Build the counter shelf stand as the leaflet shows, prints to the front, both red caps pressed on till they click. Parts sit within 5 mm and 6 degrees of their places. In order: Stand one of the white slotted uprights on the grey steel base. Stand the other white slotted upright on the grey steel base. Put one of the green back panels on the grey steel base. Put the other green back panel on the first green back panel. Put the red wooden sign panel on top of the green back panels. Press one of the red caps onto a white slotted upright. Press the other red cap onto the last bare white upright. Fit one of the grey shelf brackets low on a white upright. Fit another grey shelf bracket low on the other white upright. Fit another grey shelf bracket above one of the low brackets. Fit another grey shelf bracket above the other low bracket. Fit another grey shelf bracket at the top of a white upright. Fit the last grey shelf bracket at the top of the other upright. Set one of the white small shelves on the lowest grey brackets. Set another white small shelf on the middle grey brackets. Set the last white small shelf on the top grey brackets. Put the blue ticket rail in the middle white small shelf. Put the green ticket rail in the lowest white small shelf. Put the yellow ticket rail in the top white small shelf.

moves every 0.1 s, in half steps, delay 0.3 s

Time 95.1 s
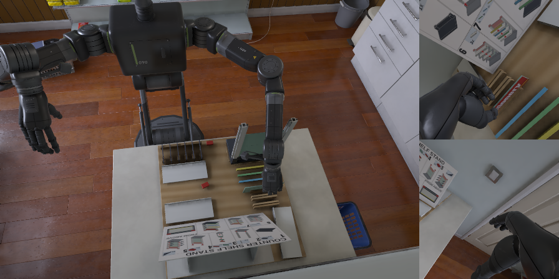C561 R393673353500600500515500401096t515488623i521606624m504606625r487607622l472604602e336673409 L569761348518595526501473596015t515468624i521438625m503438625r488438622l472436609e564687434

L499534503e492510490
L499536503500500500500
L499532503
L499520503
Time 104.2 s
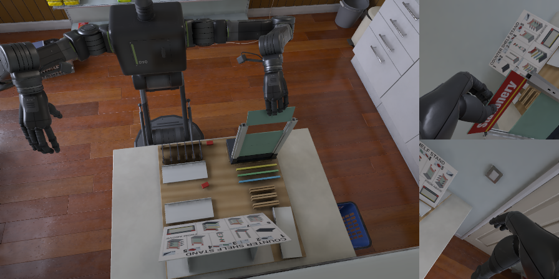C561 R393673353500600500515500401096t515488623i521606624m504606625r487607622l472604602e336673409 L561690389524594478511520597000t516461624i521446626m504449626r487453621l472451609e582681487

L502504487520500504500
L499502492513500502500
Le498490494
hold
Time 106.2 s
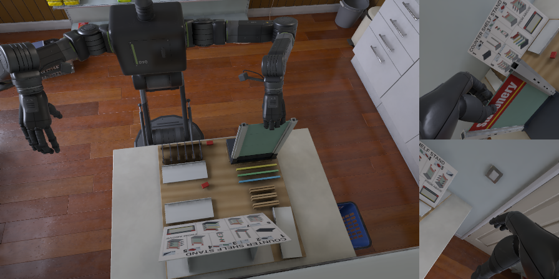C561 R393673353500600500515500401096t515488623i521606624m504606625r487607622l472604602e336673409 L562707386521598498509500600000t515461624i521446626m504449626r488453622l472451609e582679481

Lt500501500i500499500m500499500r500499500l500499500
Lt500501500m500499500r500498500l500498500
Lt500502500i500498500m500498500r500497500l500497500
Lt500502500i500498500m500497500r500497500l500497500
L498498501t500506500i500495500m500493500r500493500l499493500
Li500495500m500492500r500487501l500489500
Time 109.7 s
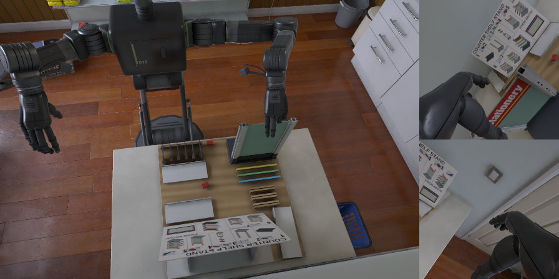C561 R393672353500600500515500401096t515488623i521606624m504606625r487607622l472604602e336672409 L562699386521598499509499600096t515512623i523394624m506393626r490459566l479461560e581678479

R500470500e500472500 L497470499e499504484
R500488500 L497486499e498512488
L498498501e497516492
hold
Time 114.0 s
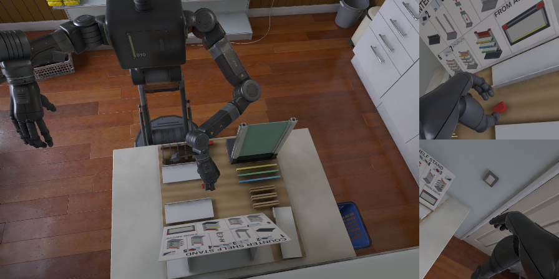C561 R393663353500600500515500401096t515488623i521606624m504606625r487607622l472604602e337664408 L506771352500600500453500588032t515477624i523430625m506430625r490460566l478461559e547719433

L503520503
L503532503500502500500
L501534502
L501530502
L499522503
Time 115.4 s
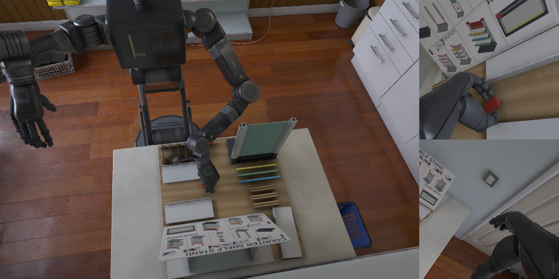C561 R393663353500600500515500401096t515488623i521606624m504606625r487607622l472604602e336664408 L506780352500600500454500589031t515476624i523430625m506430625r490460566l478461559e546722435

Lt500497500i500504500m500504500
Lt500497500i500504500m500504500
Lt500497500i500505500m500504500
Lt500501500i500505500m500505500
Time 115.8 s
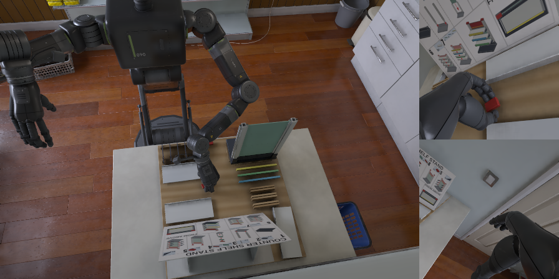C561 R393663353500600500515500401096t515488623i521606624m504606625r487607622l472604602e336664408 L506780352500600500454500589021t515471624i523436625m506436625r490460566l478461559e546722435

Lt500497499i500501499m500501499
Lt501489497i499503498m500503498r500500498l501500498
Lt501482495i499505498m500504497r500500497
Lt501483495i499507498m500506497r500500497l501500497
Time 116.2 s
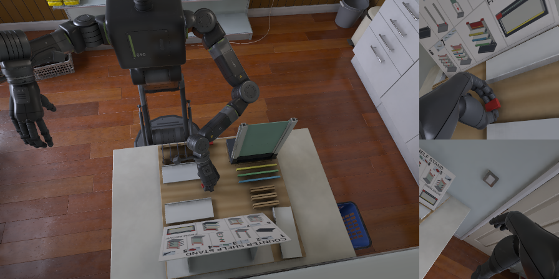C561 R393663353500600500515500401096t515488623i521606624m504606625r487607622l472604602e336664408 L506780352500600500454500589018t515472624i524440626m506439625r490460566l478461559e546722435

Lm500508497r500500497
Li499509497r500500497l500500498
Lr500500497l500500498
Lr500500497l500499498
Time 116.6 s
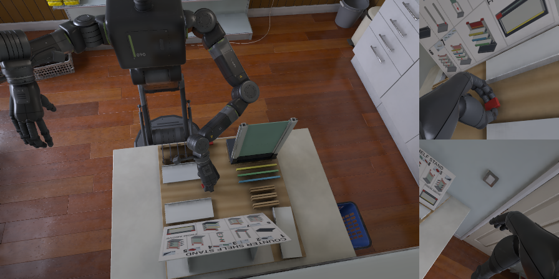C561 R393663353500600500515500401096t515488623i521606624m504606625r487607622l472604602e336664408 L506780352500600500454500589015t515468624i524438625m506438625r490460563l479461556e546722435

hold
Lr500499497l500499498
L503492501
L503484501
L501470502r499499499l500499498
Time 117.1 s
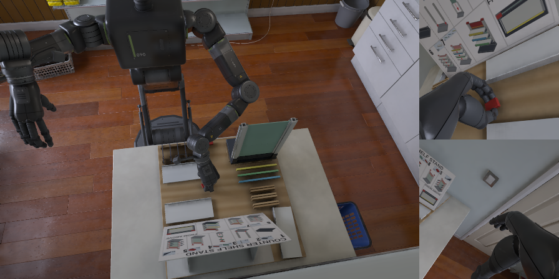C561 R393663353500600500515500401096t515488623i521606624m504606625r487607622l472604602e336664408 L506780352500600500454500589015t515469624i524439625m507438625r491460559l479460554e546722435

L501460502
L505456503
L512452504499500498500t502485496r500499499
L523440507498500494500
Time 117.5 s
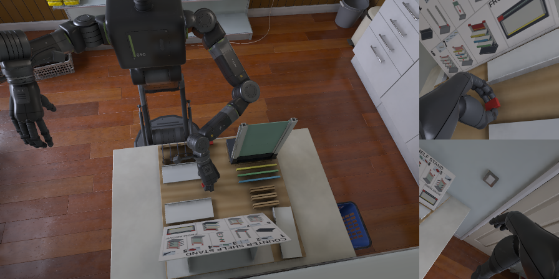C561 R393663353500600500515500401096t515488623i521606624m504606625r487607622l472604602e336664408 L506776352500600499454501589015t515469624i524439625m507438625r490459557l478459551e547720434

L535426510497500492500
L549414513495500491500e539458510
L555404513494500489500e544450513
L562400515496502489500
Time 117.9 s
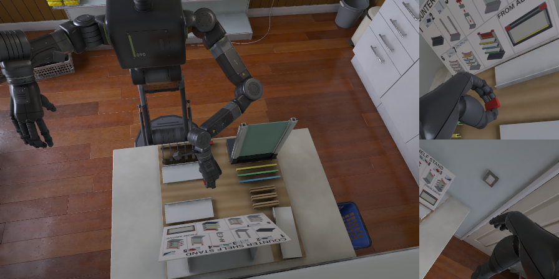C561 R393663353500600500515500401096t515488623i521606624m504606625r487607622l472604602e336664408 L509766353503600499454502589015t516469624i524439625m507439625r490458556l478458551e551716435

L564400515498502488500
L566402514498502486500
L568404514497504484500
L572408514499506484500
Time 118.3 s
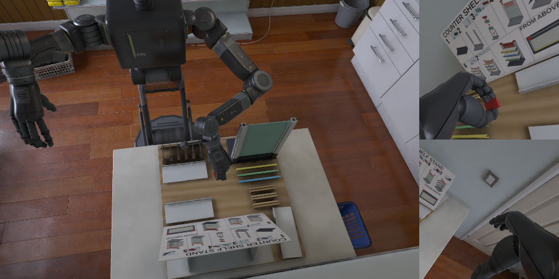C561 R393663353500600500515500401096t515488623i521606624m504606625r487607622l472604602e336664408 L521747355510599495455509589015t516469624i524439625m507439625r490458556l478458551e560706438

L575410517499506485500
L577414523501508485500e538450538
L581418528501508485500e538450546
L583422536501510485500
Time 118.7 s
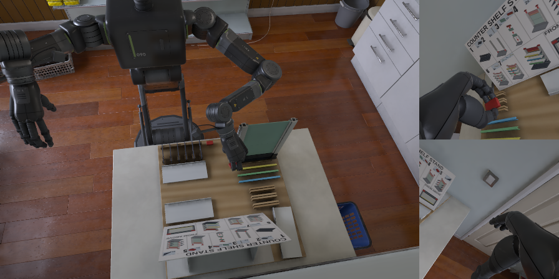C561 R393663353500600500515500401096t515488623i521606624m504606625r487607622l472604602e336664408 L535728357520598493459515590015t516469624i524439625m507439625r490458556l478458551e567697443

L584428544500510487500
L585432554499510490500
R499498503 L583438559499508492500
L581440566497508492500
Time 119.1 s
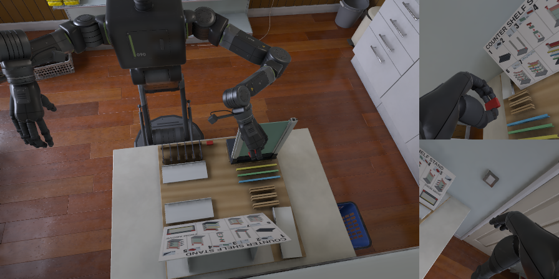C561 R393663353500600500515500401096t515488623i521606624m504606625r487607622l472604602e336664408 L552712363530595492466518592015t516469624i524439625m507439625r490458556l478458551e575688455

L579446569498510494500
L575456568499510496500
L567464564499508496500
L557476559497506497500
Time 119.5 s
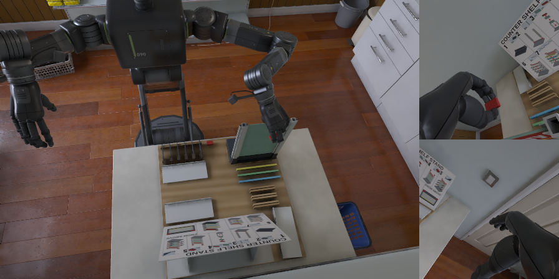C561 R393663353500600500515500401096t515488623i521606624m504606625r487607622l472604602e336664408 L569700375535593489473521594015t516469624i524439625m507439625r490458556l478458551e581682473

L545490548
L530506532499502498500
L516514518
L507512508500502500500
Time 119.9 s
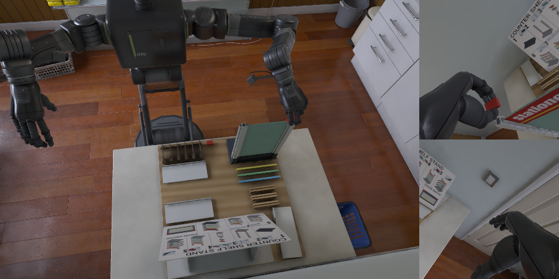C561 R393663353500600500515500401096t515488623i521606624m504606625r487607622l472604602e336664408 L582694387536592485479523595015t516469624i524439625m507439625r490458556l478458551e582677491

L501504502
hold
hold
hold
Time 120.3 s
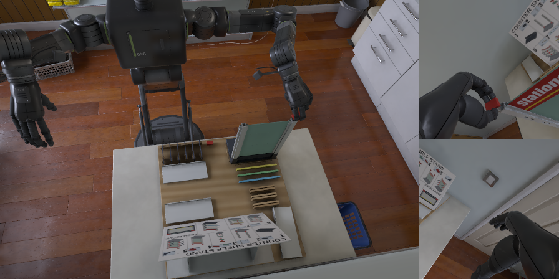C561 R393663353500600500515500401096t515488623i521606624m504606625r487607622l472604602e336664408 L586696391536592485480524595015t516469624i524439625m507439625r490458556l478458551e581676495

hold
hold
L496498499
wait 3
L498506501499504503500
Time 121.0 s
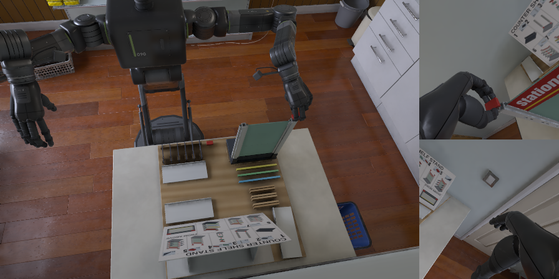C561 R393663353500600500515500401096t515488623i521606624m504606625r487607622l472604602e336664408 L585696390536592485480523595015t516469624i524439625m507439625r490458556l478458551e581676495

L496514501499506504500
L493514504499506504500
L491506505
L491500505
L493500504503500503500t502484495i499507498m499507497r500499500
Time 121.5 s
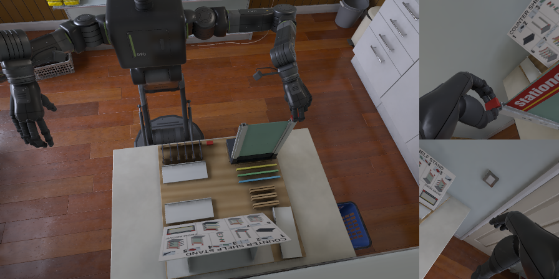C561 R393663353500600500515500401096t515488623i521606624m504606625r487607622l472604602e336664408 L585698390534593484482523596015t516469624i524439625m507439625r490458556l478458551e581675497

L500500500511502513500
L506498494519504525500
L510498491523504530500
L508498493523504530500
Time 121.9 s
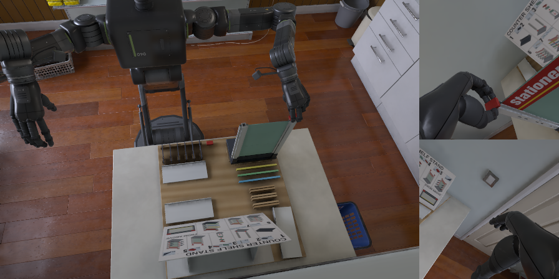C561 R393663353500600500515500401096t515488623i521606624m504606625r487607622l472604602e336664408 L584699391532594485483522596015t516469624i524438625m506439625r490457556l478458551e581676496

L506498494519502525500
L504498494515502520500
L501500497510500511500
L500498500504500505500
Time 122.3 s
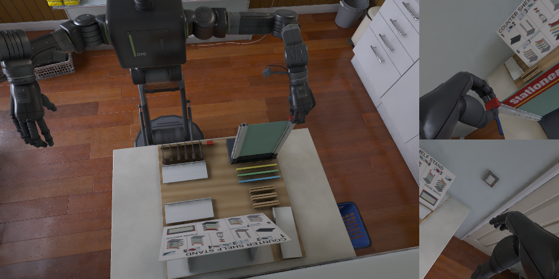C561 R393663353500600500515500401096t515488623i521606624m504606625r487607622l472604602e336664408 L585699390514599497483505598015t516469624i524438625m506439625r490457556l478458551e582678489

hold
L499496503
hold
hold
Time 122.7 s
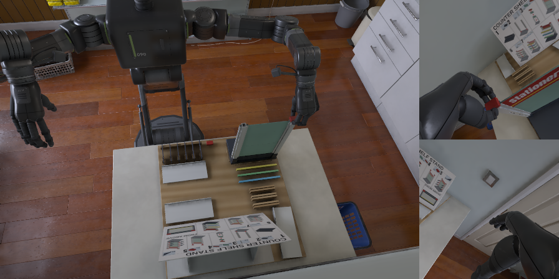C561 R393663353500600500515500401096t515488623i521606624m504606625r487607622l472604602e336664408 L585700390504600505484496599015t516469624i524438625m506439625r490457556l478458551e582679484

Lt501481493i498510497m500509497
L498502501t502473488i498514495m499513494
L498506501t503472488i498515495
L499508503t503471488i497516494m499515493
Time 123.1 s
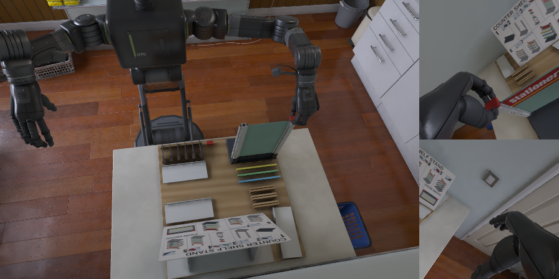C561 R393663353500600500515500401096t515488623i521606624m504606625r487607622l472604602e336664408 L585700390504600504483496599015t516469624i524438625m506439625r490457556l478458551e582679484

L499510503502500499500
L498512501
L500516500
L500520500
